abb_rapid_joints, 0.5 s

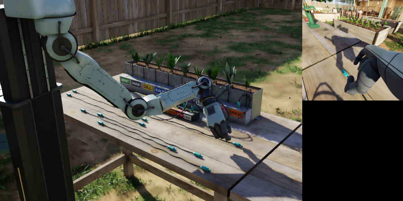R joints -54 37 66 -48 -101 128, 604 421 41, 50 15 -86, 29 -96 0, 27, tips 22 25 129, 22 88 131, 8 52 89, -13 49 80. Torso joints 640. Base. Camera 981 -863 760, -48 79 -38, 86 51 -3
MoveAbsJ [-54.3,36.7,65.7,-47.9,-100.5,128.0], vmax, fine, tool0;
g_MoveTo 26.5;
Set_thumb [21.5,24.6,128.9];
Set_index [22.2,88.4,130.7];
Set_middle [7.9,52.1,89.3];
Set_ring [-13.5,48.7,79.8];
Set_torso [639.7];
Set_base [0.0,0.0,0.0];

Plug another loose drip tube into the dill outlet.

MoveAbsJ [-53.4,42.0,51.1,-47.0,-95.5,136.1], vmax, fine, tool0;
g_MoveTo 18.9;
Set_thumb [22.5,29.6,128.9];
Set_index [23.2,83.4,130.7];
Set_middle [8.0,52.1,89.4];
Set_ring [-13.4,48.7,79.9];
